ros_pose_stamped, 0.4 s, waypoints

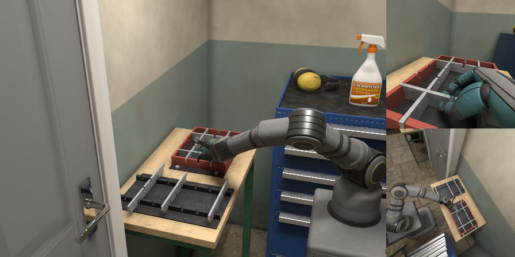R 571 -123 26, 66 -16 -73, -9 -99 14, 4, tips 13 30 104, 20 48 105, 5 47 106. Base. Camera 173 1078 731, 30 -85 -43, -95 -32 -2
pose: {position: {x: 0.5711, y: -0.1229, z: 0.0258}, orientation: {x: 0.930, y: -0.018, z: 0.358, w: 0.080}}
gripper: {position: 0.0045}
thumb: {thumb_x: 0.0129, thumb_y: 0.0303, thumb_z: 0.1043}
index: {index_x: 0.0201, index_y: 0.0476, index_z: 0.1052}
middle: {middle_x: 0.0051, middle_y: 0.0471, middle_z: 0.1058}
base: {forward: 0.0000, left: 0.0000, turn_left: 0.000}

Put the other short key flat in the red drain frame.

pose: {position: {x: 0.5788, y: -0.1059, z: 0.0741}, orientation: {x: 0.929, y: 0.033, z: 0.363, w: 0.056}}
gripper: {position: 0.0167}
thumb: {thumb_x: 0.0129, thumb_y: 0.0245, thumb_z: 0.1040}
index: {index_x: 0.0202, index_y: 0.0549, index_z: 0.1050}
middle: {middle_x: 0.0051, middle_y: 0.0541, middle_z: 0.1054}
base: {forward: 0.0000, left: -0.0001, turn_left: 0.000}
